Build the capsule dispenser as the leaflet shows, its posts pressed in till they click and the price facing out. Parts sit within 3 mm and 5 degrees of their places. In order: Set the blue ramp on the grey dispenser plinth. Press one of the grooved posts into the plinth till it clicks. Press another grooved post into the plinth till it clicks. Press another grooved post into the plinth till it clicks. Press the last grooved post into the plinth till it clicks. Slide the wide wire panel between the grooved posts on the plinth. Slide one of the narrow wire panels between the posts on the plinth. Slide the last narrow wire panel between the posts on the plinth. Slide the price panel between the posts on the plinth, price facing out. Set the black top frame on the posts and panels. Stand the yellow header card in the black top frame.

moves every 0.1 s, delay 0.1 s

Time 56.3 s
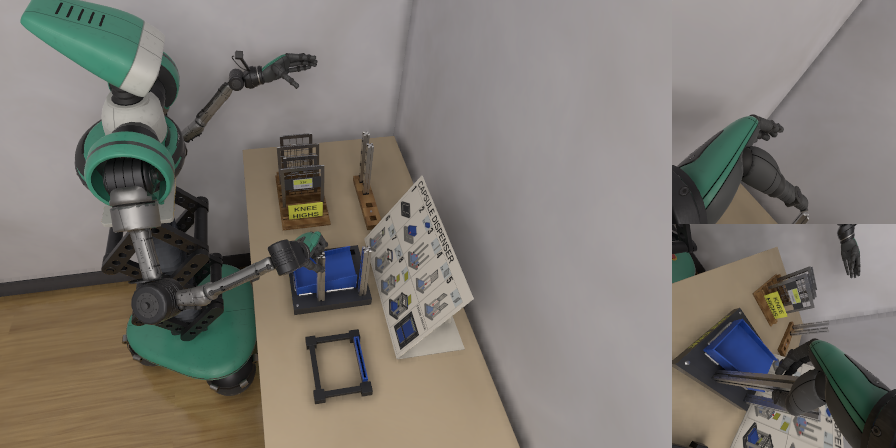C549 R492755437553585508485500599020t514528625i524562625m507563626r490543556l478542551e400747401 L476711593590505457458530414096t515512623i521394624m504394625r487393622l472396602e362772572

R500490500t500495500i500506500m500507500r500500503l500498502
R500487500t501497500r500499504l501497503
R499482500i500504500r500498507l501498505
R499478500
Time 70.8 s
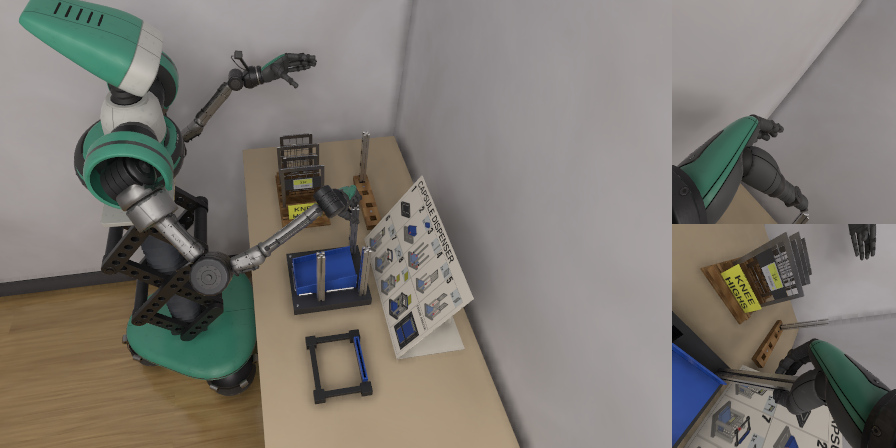C549 R515757480553584507482503598015t513530625i523561624m506559624r490543555l478541551e429743419 L475711594590505457458530414096t515512623i521394624m504394625r487393622l472396602e362772572

hold
hold
R501509499
R501504499
R501500500
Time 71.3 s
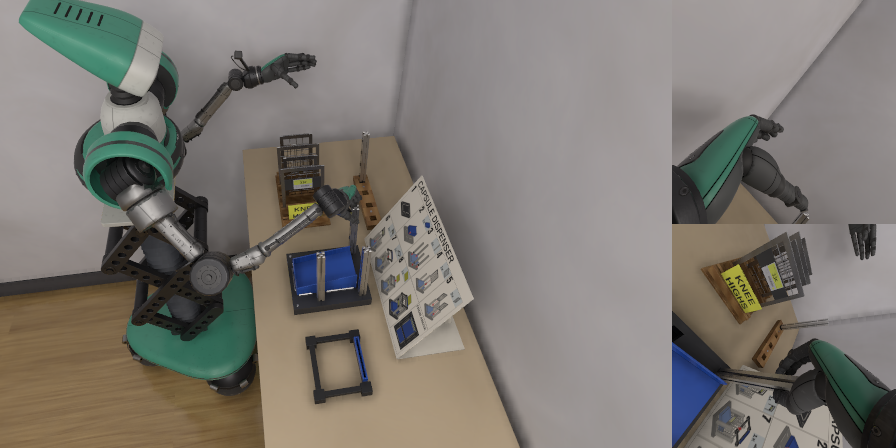C549 R515757479553585507482504598015t513530625i523561625m507560625r490543555l478541551e429743419 L476711594590505457458530414096t515512623i521394624m504394625r487393622l472396602e362772572

R501497500
R501497500
hold
R500498500
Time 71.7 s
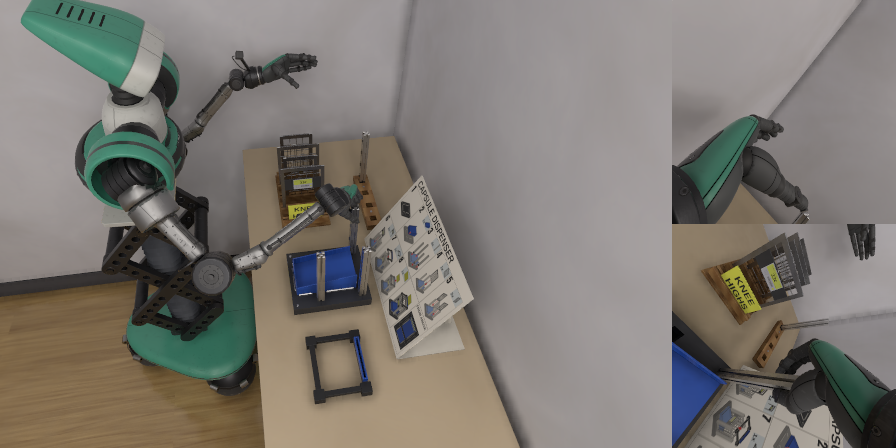C549 R516756479552585506482504598015t514530625i523561625m507560626r490543555l478541551e429743419 L476711593590505457458530414096t515512623i521394624m504394625r487393622l472396602e362772572

Rt501515496m499492497
R500499500t501511497i500496499m499494497
Rt500504499i500499500m500498499
R500500500t500499500i500501500m500501500
R500499500t500499500m500501500
R500498500t500498500i500502500m500502500
R500496500t500498500i500503500m500502500
R500494500t500495500i500506500m500507500r500499501l500499501
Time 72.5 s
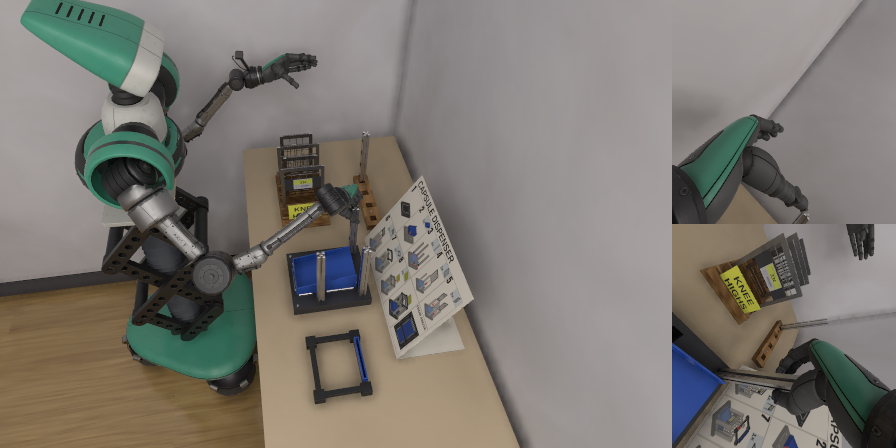C549 R516755479552585507482504598021t514527625i523564625m507563626r490543555l478541551e430742419 L476711593590505457458530414096t515512623i521394624m504394625r487393622l472396602e362772572

R499490500m500507500r500497503l500499504
R499487500t501498499m500505499r500499505l500499503
R500482500r500499504l501499506
R500478500r500499506
